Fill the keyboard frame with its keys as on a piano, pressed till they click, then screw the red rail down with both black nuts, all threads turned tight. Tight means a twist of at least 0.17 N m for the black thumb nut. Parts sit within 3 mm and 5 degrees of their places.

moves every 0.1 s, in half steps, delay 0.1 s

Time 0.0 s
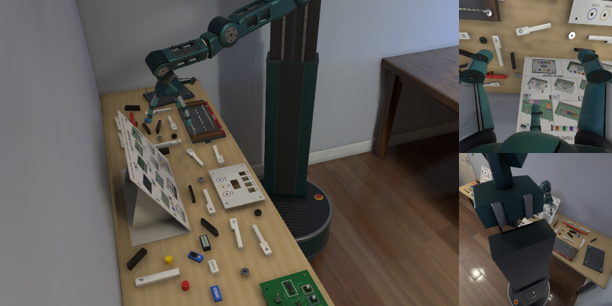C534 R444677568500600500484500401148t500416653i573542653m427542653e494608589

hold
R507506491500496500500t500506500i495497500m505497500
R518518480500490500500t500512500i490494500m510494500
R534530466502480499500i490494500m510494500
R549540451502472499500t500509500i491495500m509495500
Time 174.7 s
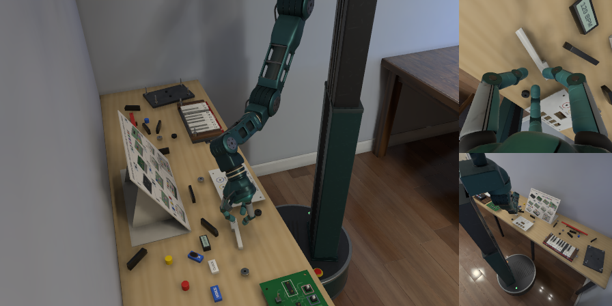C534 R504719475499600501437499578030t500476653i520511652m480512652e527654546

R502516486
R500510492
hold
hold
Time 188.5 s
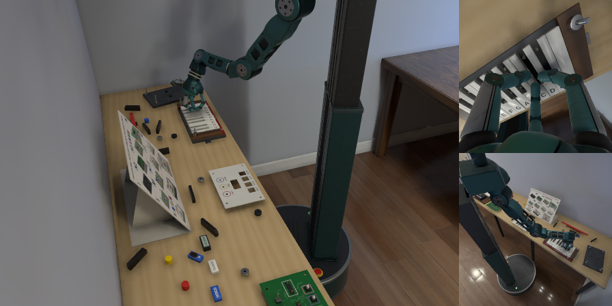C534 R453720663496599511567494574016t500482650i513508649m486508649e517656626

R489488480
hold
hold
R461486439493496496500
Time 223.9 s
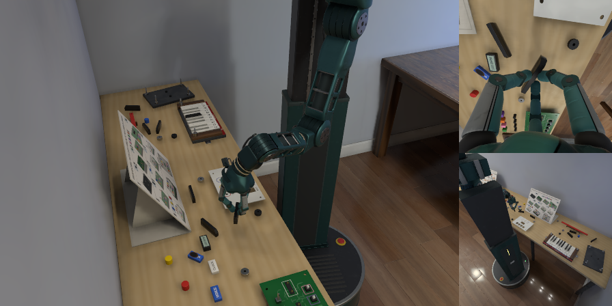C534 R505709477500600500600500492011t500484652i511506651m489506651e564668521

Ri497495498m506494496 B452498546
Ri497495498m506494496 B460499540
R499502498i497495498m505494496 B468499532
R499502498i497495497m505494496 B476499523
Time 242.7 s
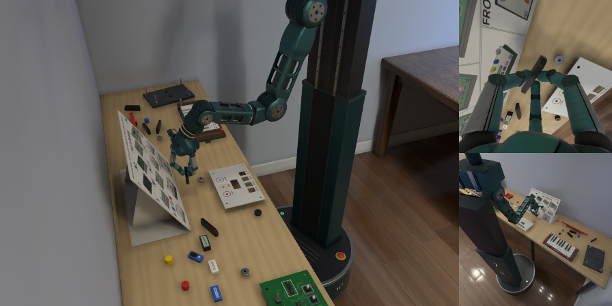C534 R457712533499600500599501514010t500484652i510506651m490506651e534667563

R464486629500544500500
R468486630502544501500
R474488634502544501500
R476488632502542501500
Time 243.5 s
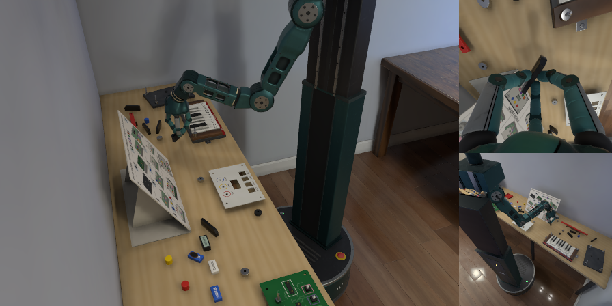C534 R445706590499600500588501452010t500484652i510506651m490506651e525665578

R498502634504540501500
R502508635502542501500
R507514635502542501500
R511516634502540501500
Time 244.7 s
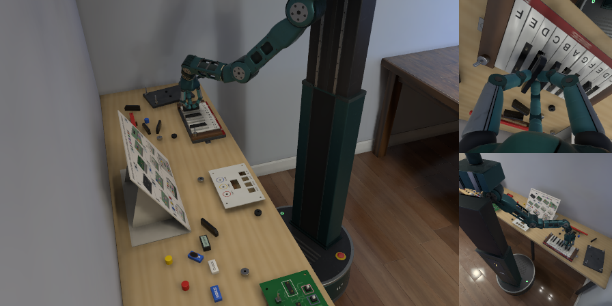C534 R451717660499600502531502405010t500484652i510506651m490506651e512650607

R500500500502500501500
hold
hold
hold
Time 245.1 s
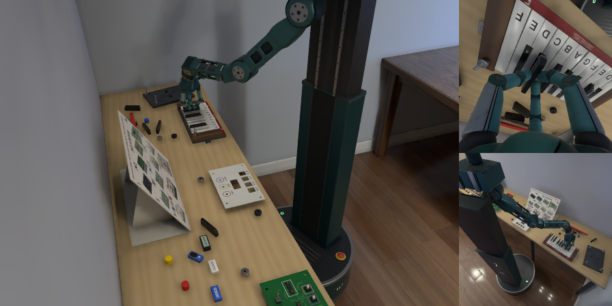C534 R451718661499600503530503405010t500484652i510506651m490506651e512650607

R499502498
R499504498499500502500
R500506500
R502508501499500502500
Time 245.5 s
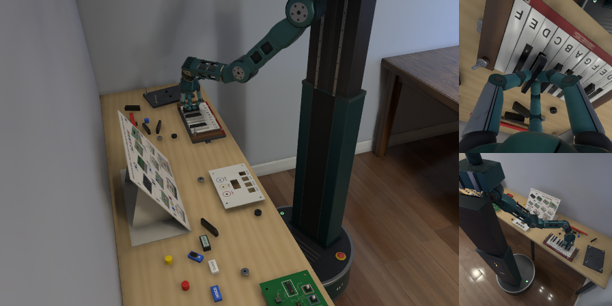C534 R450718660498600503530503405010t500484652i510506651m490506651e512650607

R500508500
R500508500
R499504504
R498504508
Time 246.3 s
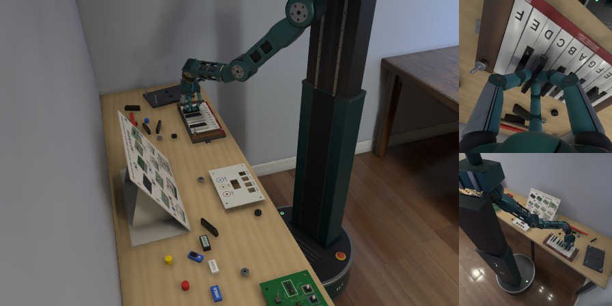C534 R450721661498600503530503405010t500483652i510506650m490506651e511649608

R501514498
R501512498
R499506498
R499502498
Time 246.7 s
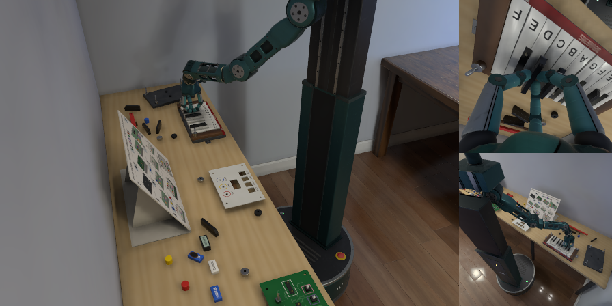C534 R451722661497600503530504405010t500483652i510506650m490506650e511649608

R498500499
hold
hold
Rt500505498i497498498m504498498
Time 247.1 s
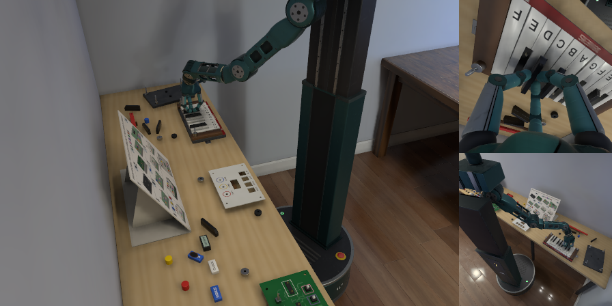C534 R451722661498600503530503405010t500483652i510506650m490506650e511650608

Rt500501500i500500501m501500500
Rt500499500i501501500m499501500
Rt500498500i502501500m498501500
R499498498m498501500
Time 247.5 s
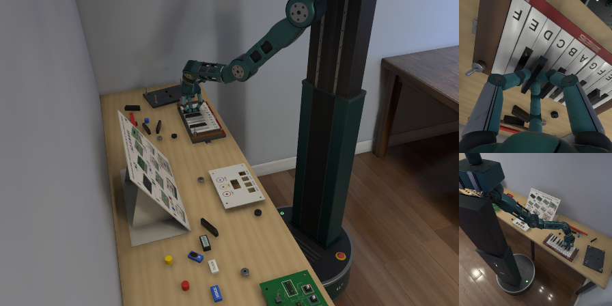C534 R450722661497600503530503405012t500481653i511506651m490506650e511649608

R500496500m498501500
R500496500
hold
hold
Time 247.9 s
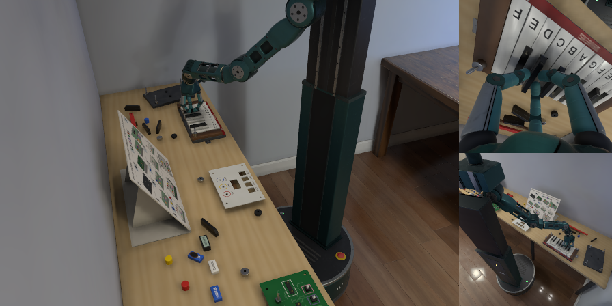C534 R450722661498600503530503405015t500480653i512507650m488507650e511650608

Ri503502501m497501501
R500498500i504502502m496502502
R500484500i504502502
R500472500i503502501
R494474507506500502500m498501501
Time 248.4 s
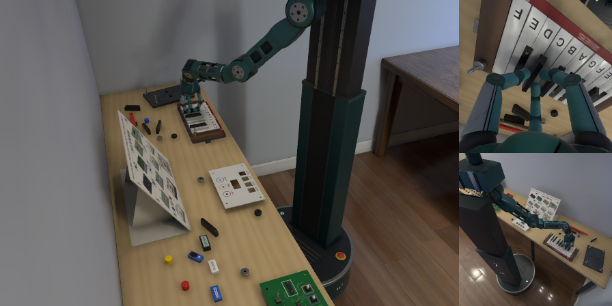C534 R450720661497600503530503405019t500480653i515509652m485509652e512650607

R488486513512500501500
R484496514512500501500
R486500513510500501500
R492504508
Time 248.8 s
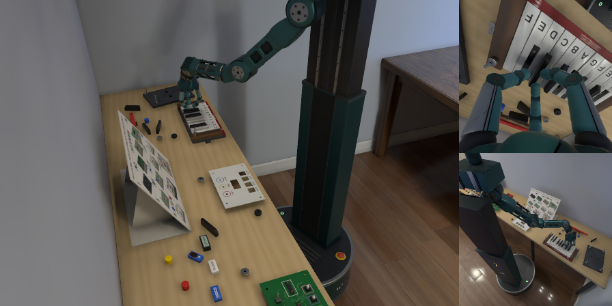C534 R448717663497600509530510405022t500480653i517510652m483510652e511649607

R497510503
R500512500
R502514501
R502518499
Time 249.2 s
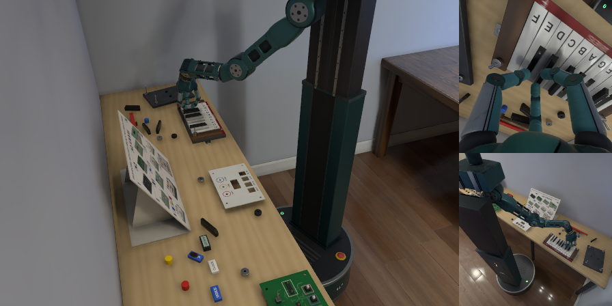C534 R447718664496599512530512405021t500480653i517510652m484509652e509648608

R505520497
R505524497m497502502
R505526497i501501501
Rm496502502
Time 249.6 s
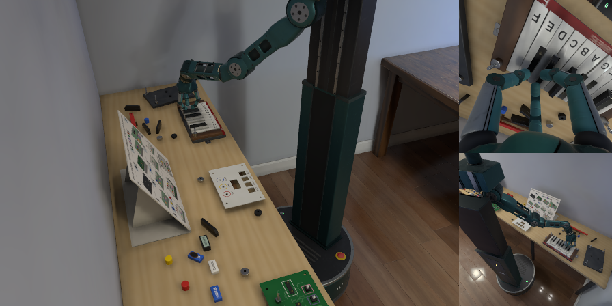C534 R447720664496599512530512406019t500480653i515508651m485509651e509647608

R505518497i503502503
Rm495503503
Ri504502503
R503514497t500497499i507504503m492505503
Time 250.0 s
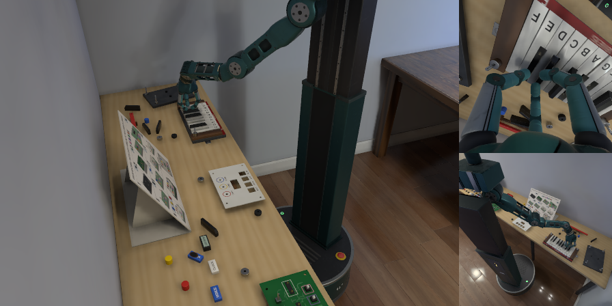C534 R447720664496599512530513406019t500480653i515508651m485508651e508647608

R504498495t500496499i510506503m489506503
R501480490t500496500i511506503m488507503
R495468472500496500500i509505502m490506502
R490462445500492500500i500500499m500500499
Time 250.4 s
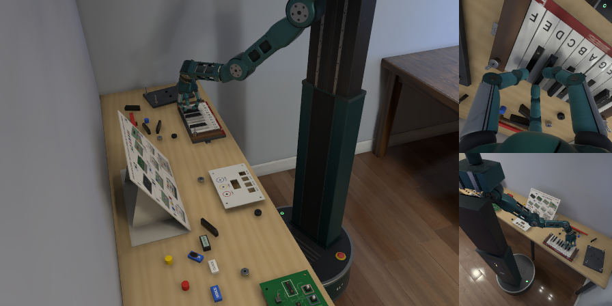C534 R447718663497599511530512405033t500477652i522513654m477513654e510649607

R488470409498486499500i497498499m504498499
R480478383498482499500m505497499
R480486368497482497500m504498499
R483488367497482497500
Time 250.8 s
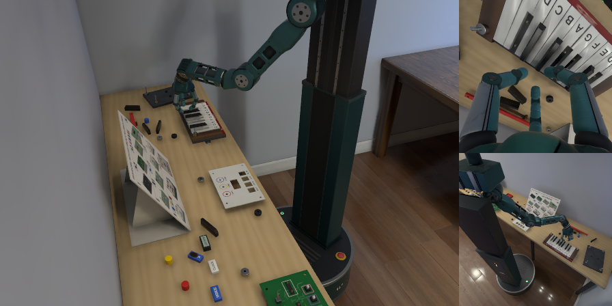C534 R444712646495599510539512409033t500476653i522513653m478513653e514656597

R489490366496480499500i499499500
R493492365496480499500
R497494367497482497500
R502498366499482498500
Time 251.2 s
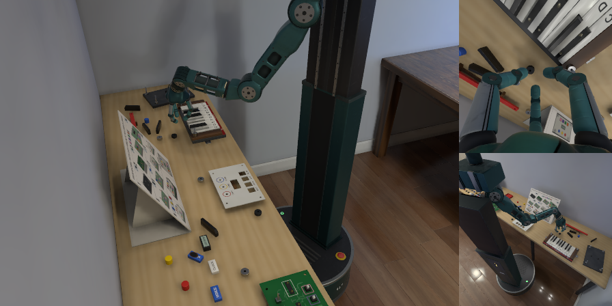C534 R441709617495600508551510415031t500476653i521512653m479512652e518661585

R504500364498482499500
R508502365496480499500
R512500366497480497500
R518502368497482497500
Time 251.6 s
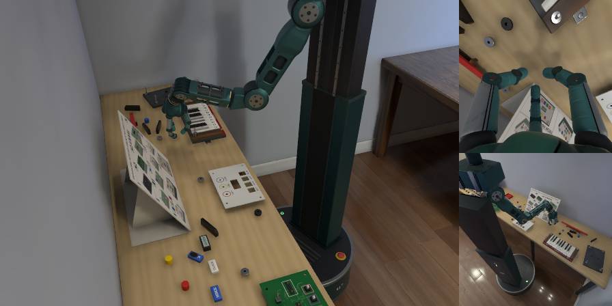C534 R442709588495600507563509423031t500476653i520512653m479512652e521663574

R522504367496482499500
R524504368497482497500
R528504369497482497500
R532504370497480497500
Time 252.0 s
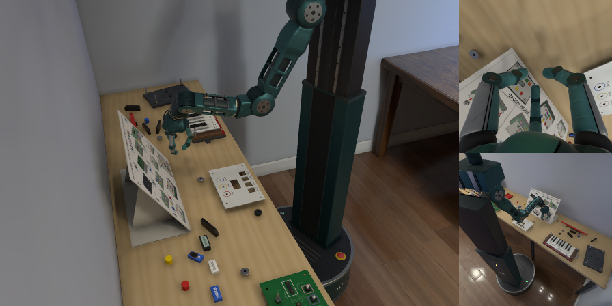C534 R447710560496600505573506432031t500476653i520512653m479512652e524664565

R537506371497480497500
R539506372497480497500
R543508375497482497500
R545508375498482499500
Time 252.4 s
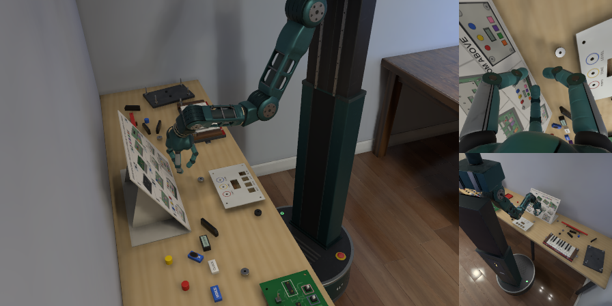C534 R454711532497600503582504443031t500476653i520512653m479512652e526662555

R550510377498480499500
R554510378497480497500
R558512379497480497500
R561512382497480497500
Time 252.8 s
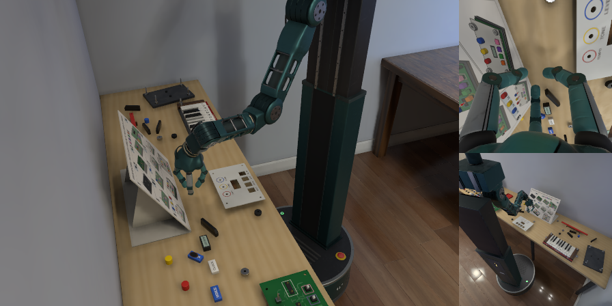C534 R465713505498600502589503455031t500476653i520512653m479512652e528659543

R558514396499482498500
R551516414499484498500
R537520442499490498500
R522522467499494498500
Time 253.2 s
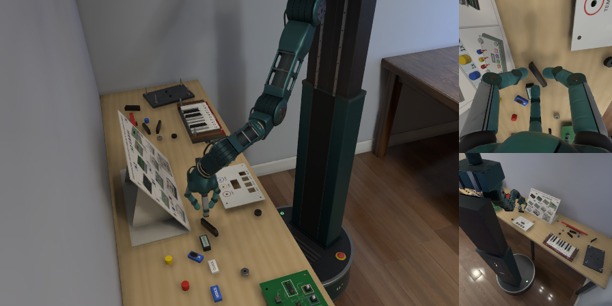C534 R477716483499600501595501468031t500476653i520512653m479512652e531654532

R509516484
hold
hold
hold
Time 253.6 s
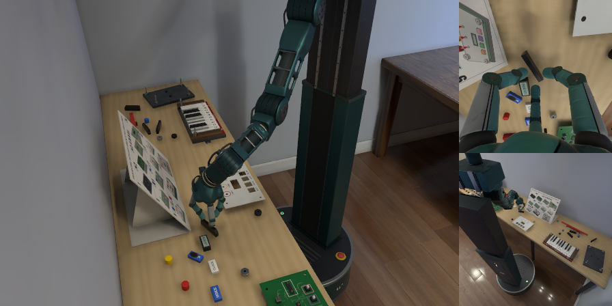C534 R480719478500600500595500470031t500476653i520512653m479512652e531651528

hold
R494510498
R491518495
R491524495499502502500
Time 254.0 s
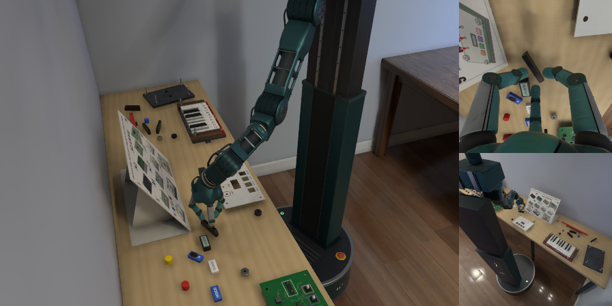C534 R479721478500600500595500470031t500476653i520512653m479512652e531651528

R494528498
R498526499
R500520500
R500510500
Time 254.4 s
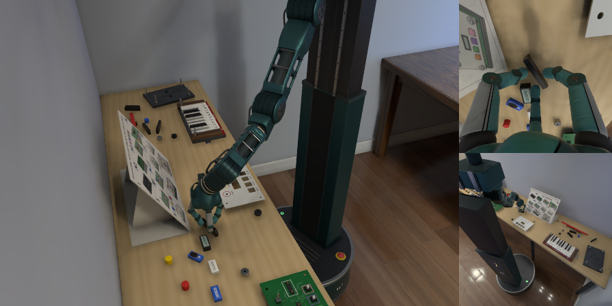C534 R478726478500600500595501469031t500476653i520512653m479512652e529648525

hold
hold
Rt500503500i497498500m502499500
Rt500505500i495497500m507496500
Rt500505500m508495500
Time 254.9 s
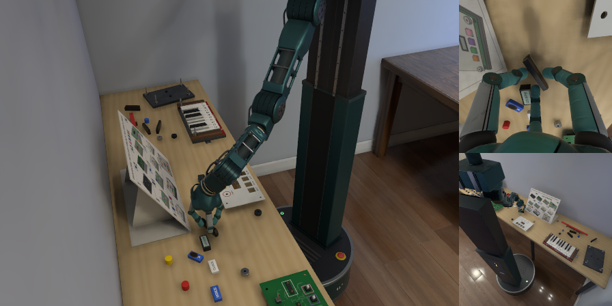C534 R478727478499600500595501469028t500477653i519511653m480511652e529648525

Rt500505500i495497500m504498500
Rt500505500i495497500m504498500
Rt500502499i497498498m502499499
Rt500504498i494497496m506496497
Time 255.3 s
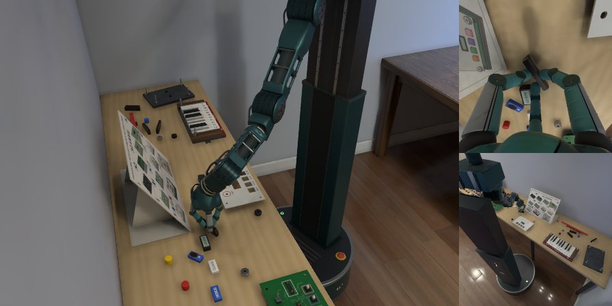C534 R478727478499600500595501469016t500483653i514508653m486508653e529648525

Rt500506496i490494494m510494495
Rt500507496i489494494m511494494
hold
Rt500504498i491495495m507496496
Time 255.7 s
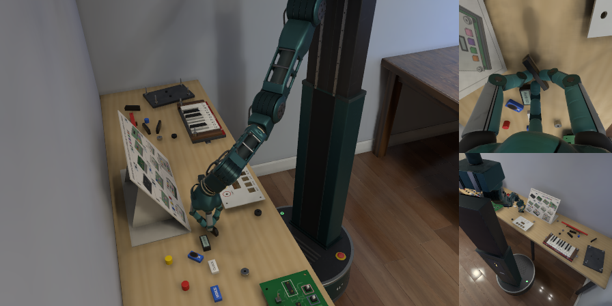C534 R478727478499600500595501469012t500486650i514508652m489506651e529648525

R498490499t500503499
R498478499
R500460500
R507444498500504500500
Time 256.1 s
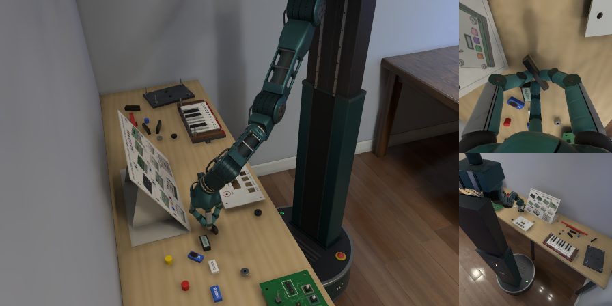C534 R478724477499600500595501469012t500486651i514508652m489506651e529648526

R530432483501520498500
R558428464501540498500t500504498i490494495
R587446449500558500500i489494495m508495496
R607472444501570498500
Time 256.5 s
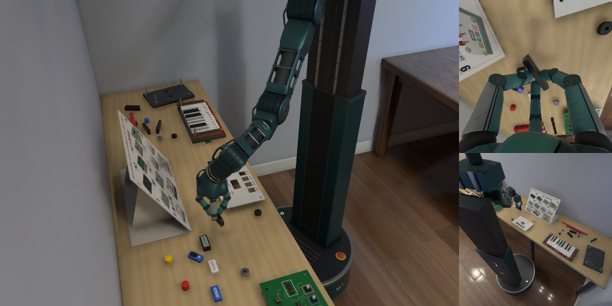C534 R487710473500600499587500451011t500486650i514508652m489506651e532648524

R613486450501576498500
R604488462500570500500t500504498i489494494
R571492482491542502500
R536496496481512503500
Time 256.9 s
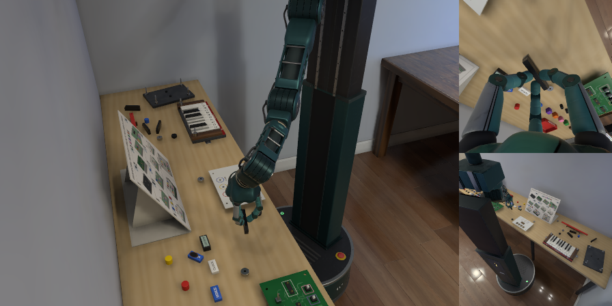C534 R509707463499600498553499415011t500486650i514508652m490506651e538638511

R518502503476496506500
R512500503473492507500
R510500501478494506500
R510500501485498502500
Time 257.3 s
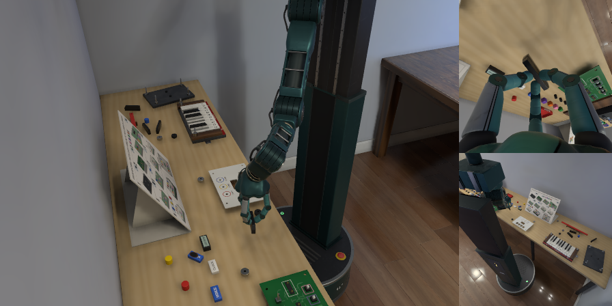C534 R512706463495598480555486417011t500486650i514508652m490506651e544650521

R528500497475510499500
R554500498455526496500
R573498506447540490500
R576496511448550479500
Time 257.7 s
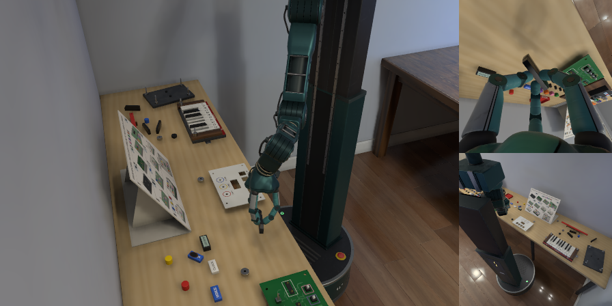C534 R521706462492590458544466417011t500486650i514508652m490506651e549659532

R573496512455558467500
R569498513466562459500
R565500514475562454500
R562500517480562451500
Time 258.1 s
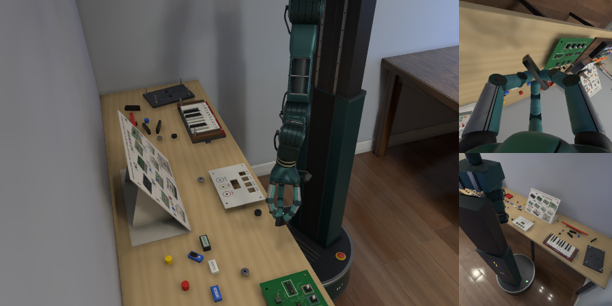C534 R536705464488577437496436423011t500486650i514508652m490506651e555667547

R563498519487562449500
R564498524498560446500
R563496526511556445500
R565498528522554444500
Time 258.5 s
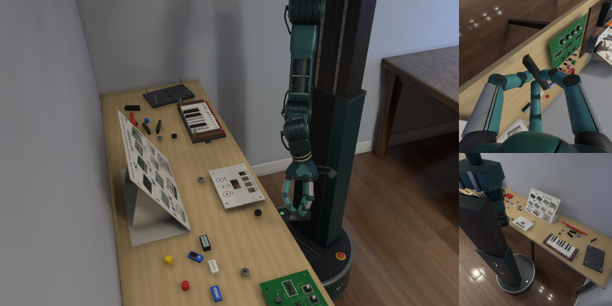C534 R550705469488578438442444441011t500486650i514508652m490506651e557670555

R573498535531552446500
R582498541540548451500
R592498550548542461500
R602498559553536475500
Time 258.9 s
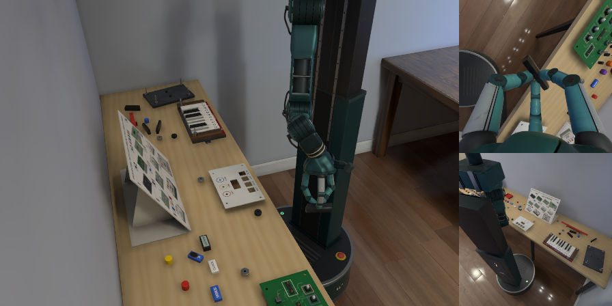C534 R567704478500593463409485461011t500486650i514508652m490506651e558670555

R609500570550536491500
R612504576543538501500
R612506583528548504500
R610506588512562501500
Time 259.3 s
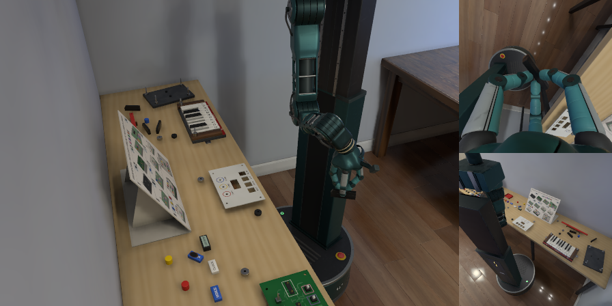C534 R590705494499600495401499486011t500486650i514508652m490506651e563670555

R595508584502562501500
R577510573498552499500
R555514555499540498500
R538516535499528498500
